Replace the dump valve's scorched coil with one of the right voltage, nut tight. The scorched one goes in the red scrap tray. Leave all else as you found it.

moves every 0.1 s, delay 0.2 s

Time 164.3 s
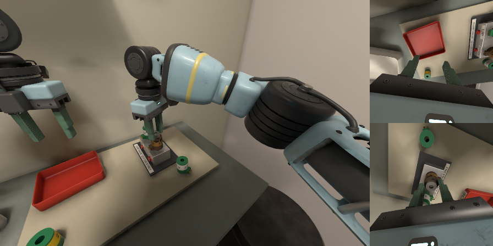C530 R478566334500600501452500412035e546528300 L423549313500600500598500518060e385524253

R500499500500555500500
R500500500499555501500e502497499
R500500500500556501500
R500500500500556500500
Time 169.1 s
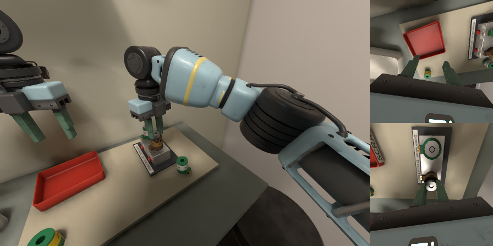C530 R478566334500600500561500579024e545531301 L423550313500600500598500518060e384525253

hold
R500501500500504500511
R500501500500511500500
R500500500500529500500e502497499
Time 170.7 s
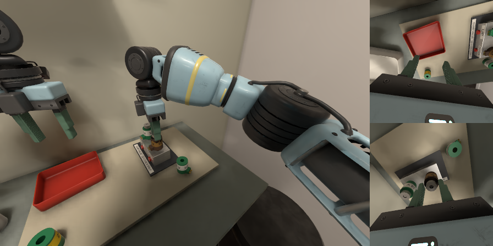C530 R478566334500600500534500406035e546530301 L423550313500600500598500518060e384525253

R500500500499555500500e500497499
R500501500500555500500
R500500500500555500500
R500500500500555500500e501497499
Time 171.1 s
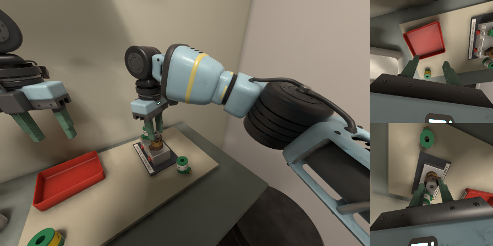C530 R478566334500600500453500412035e546528300 L423550313500600500598500518060e384525253

R500500500500556500500
R500500500500555500500
R500500500500555500500e502496498
R500499500500555500500
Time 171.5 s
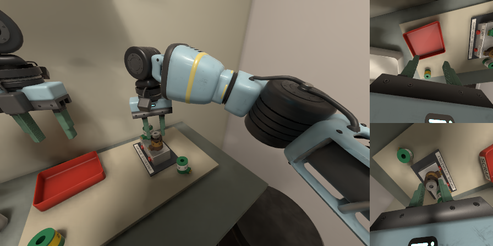C530 R478566334500600500403500476035e546527300 L423550313500600500598500518060e384525253

R500499500500555500500
R500500499500555500500e500496499
R500500500500556500500
R500500500500556500500
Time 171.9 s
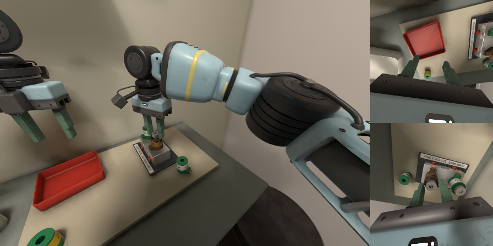C530 R478566334500600500417500555035e546526299 L423550313500600500598500518060e384525253

R500500500500554500500e501495498
R500500500500546500500
R500500500500537500500
R500500500500524500500
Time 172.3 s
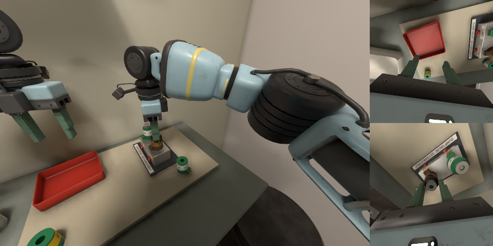C530 R478566334501600500483500598035e546524299 L423550313500600500598500518060e385525253

R500500500500511500483
R500500500500501500500
R500500500500491500500
R500500500500473500500
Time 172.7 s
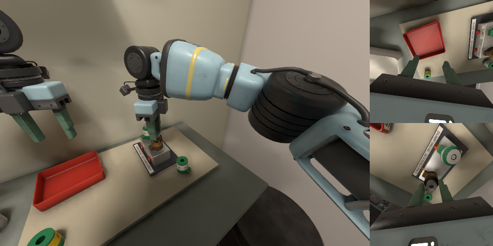C530 R478566334500600500512500599035e546524299 L423550313500600500598500518060e384525253

R500500500500457500500e501501500
R500500500500450500500
R500499500500449500500
R500499500500448500500
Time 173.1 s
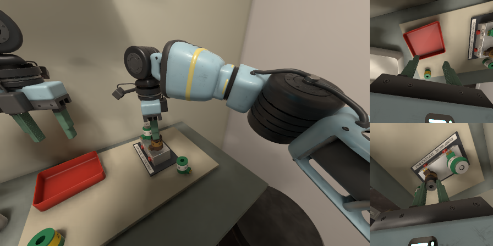C530 R478566334501600500466500594025e546524299 L423550313500600500598500518060e384525253

R500499500500448500500e501502500
R500499500500448501490
R500499500500448500500
R500499500500448500500e501501500
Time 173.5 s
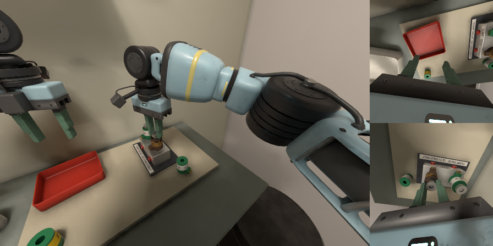C530 R478565334500600500410500543025e546525299 L423550313500600500598500518060e384524253

R500499500500447501500
R500499500500448500500
R500499500500448500500
R500499500500448500500e501501500
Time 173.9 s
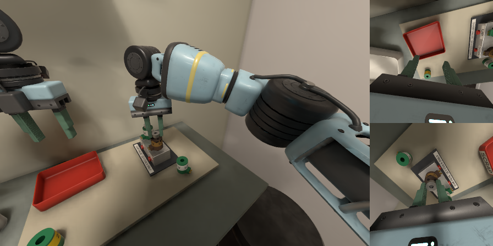C530 R478565334500600500409500458024e546527300 L423550313500600500598500518060e385524253

R500499500500448500500
R500499500500448500500
R500499500500448500500e500501500
R500498500500448500500
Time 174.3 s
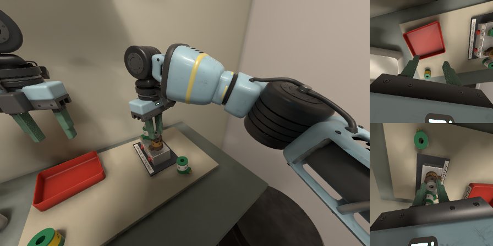C530 R478566334500600500457500410024e546528300 L423550313500600500598500518060e385525253

R500498500500448500500
R500498500500448500500e498500500
R500498500500448500500
R500498500500448500500
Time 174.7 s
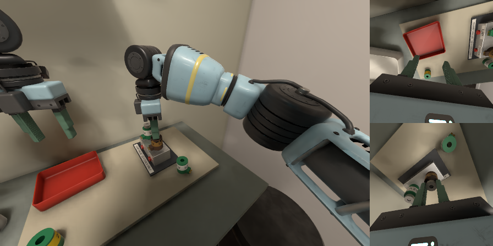C530 R478565334500600500542500409024e546529300 L423550313500600500598500518060e385524253

R500498500500448500500e498500500
R500498500500448500500
R500498500500448500500
R500498500500448500500e500499499
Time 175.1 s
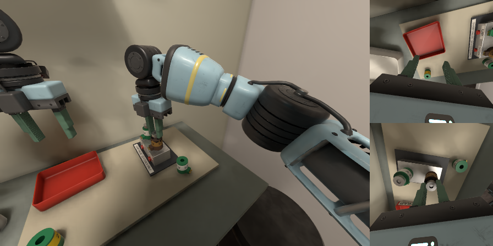C530 R478565334500600500590500456024e545530300 L423550313500600500598500518060e385525253

R500498500500448500500
R500498500500448500500
R500498500500449500500
R500498500500456500500e500499499
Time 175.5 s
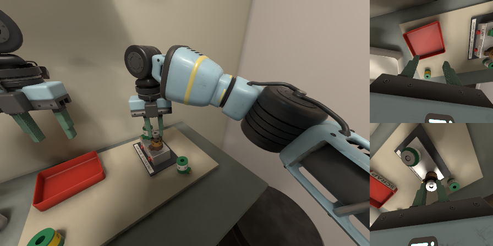C530 R478565334500600500595500532024e545530300 L423550313500600500598500518060e385525253

R500498500500466500500
R500498500500480500500
hold
hold
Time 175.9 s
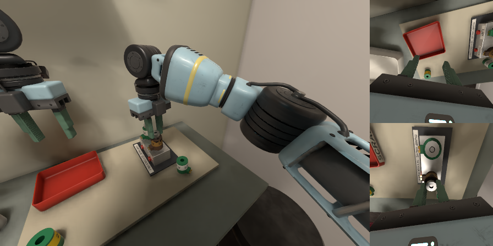C530 R478565334500600500561500579024e545531300 L423550313500600500598500518060e385524253

hold
R500500500
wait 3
R500499500500504500510
R500498500500511500500
R500498499500528500500
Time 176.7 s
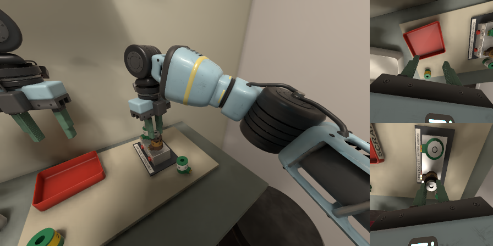C530 R478565334500600500559500581024e545531300 L423550313500600500598500518060e385524253

R500500499500545500500
R501501500500554500500e500498501
R501500501500555500500
R500500500500555500500
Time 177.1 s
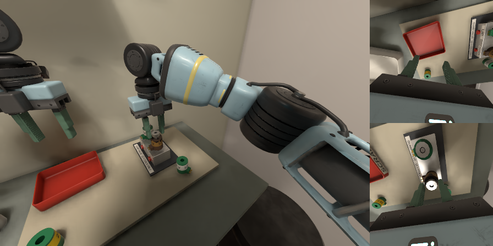C530 R478564334500600500586500551034e545531301 L423550313500600500598500518060e385524253

R500501499500555500500e501497500
R500500500500556499500
R500499500500556500500
R499500500500555500500
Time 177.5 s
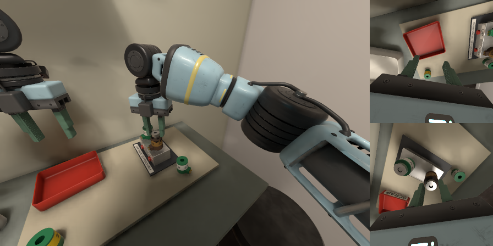C530 R478565334500600500596500471034e545530300 L423550312500600500598500518060e385524253

R500501500500555500500e502496499
R500500500500555500500
R500499500500556500500
R500501500499555500500
